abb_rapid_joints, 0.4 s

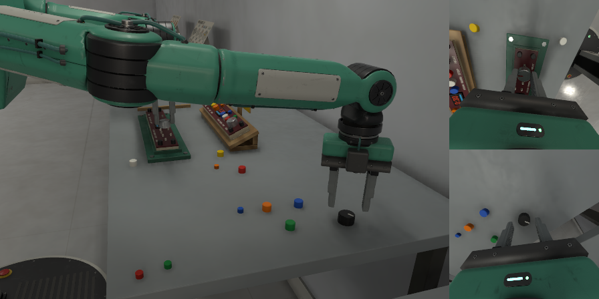R joints 80 41 -85 39 -94 83 -60, 753 -528 843, 0 0 -100, 85 -52 0, 48. L joints 80 7 -87 99 80 -93 -1, 481 -91 891, 0 0 -100, -100 5 0, 29. Torso joints 591. Base. Camera 374 -1029 1179, 26 89 -37, 96 -28 0
T_ROB_R: MoveAbsJ [80.2,40.7,-84.9,39.1,-93.8,83.2,-60.4], vmax, fine, tool0;
T_ROB_R: g_MoveTo 47.8;
T_ROB_L: MoveAbsJ [80.2,7.2,-87.0,99.0,80.2,-93.3,-1.5], vmax, fine, tool0;
T_ROB_L: g_MoveTo 28.7;
Set_torso [591.3];
Set_base [0.0,0.0,0.0];

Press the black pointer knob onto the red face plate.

T_ROB_R: MoveAbsJ [78.8,40.0,-84.8,37.8,-93.7,81.8,-61.1], vmax, fine, tool0;
T_ROB_R: g_MoveTo 41.8;
T_ROB_L: MoveAbsJ [78.1,7.2,-88.8,98.5,77.8,-91.6,-2.7], vmax, fine, tool0;
T_ROB_L: g_MoveTo 17.1;
